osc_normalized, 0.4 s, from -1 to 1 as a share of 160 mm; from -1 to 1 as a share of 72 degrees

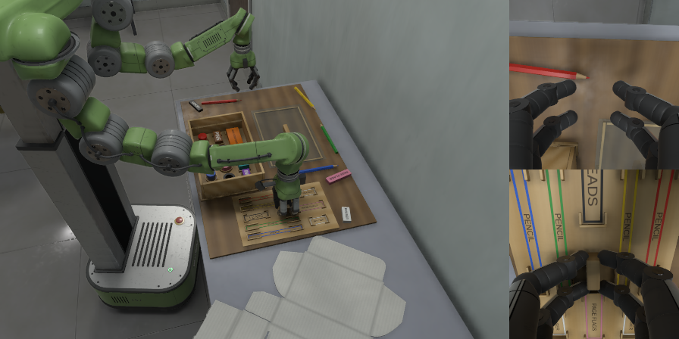R 602 -209 33, 0 -1 -100, -26 97 -1, 8, tips 18 -12 146, 18 11 146, -18 10 146, -18 -12 146. L 455 333 91, 0 0 -100, 96 27 0, 36, tips 19 26 146, 18 -26 146, -18 -26 146, -18 26 146. Base. Camera 527 -892 964, -2 67 -74, 100 2 0

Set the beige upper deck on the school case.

[0.000, 0.001, 0.354, 0.000, 0.000, 0.000, 1.00, 0.002, -0.010, 0.007, 0.000, 0.005, 0.011, 0.000, 0.008, 0.014, 0.000, -0.010, 0.013, 0.000, 0.000, 0.000, 0.000, 0.000, 0.000, 0.42, 0.000, 0.000, 0.000, 0.000, 0.000, 0.000, 0.000, 0.000, 0.000, 0.000, 0.000, 0.000, 0.000, 0.000, 0.000]
